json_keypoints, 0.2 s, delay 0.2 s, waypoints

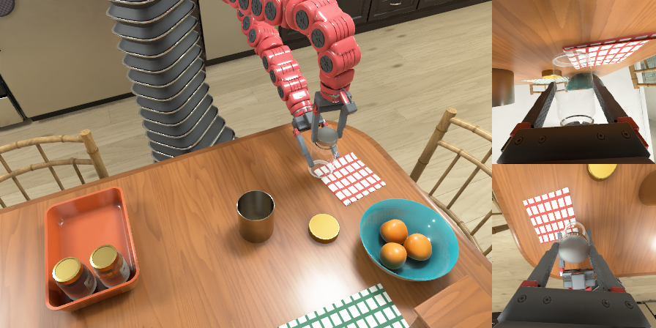R 639 -340 909, 0 0 -100, -83 -56 0, 59. L 641 -343 821, 63 -61 -48, 69 72 0, 71. Camera 753 -1083 1588, -30 61 -73, 92 40 -4
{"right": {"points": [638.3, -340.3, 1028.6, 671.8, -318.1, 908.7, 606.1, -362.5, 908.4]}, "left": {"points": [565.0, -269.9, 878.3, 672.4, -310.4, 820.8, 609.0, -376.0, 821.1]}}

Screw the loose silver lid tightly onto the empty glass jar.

{"right": {"points": [638.2, -339.7, 1022.7, 667.9, -320.7, 902.8, 609.4, -358.6, 902.5]}, "left": {"points": [565.2, -269.0, 878.6, 669.2, -313.3, 821.4, 612.7, -371.7, 821.6]}}
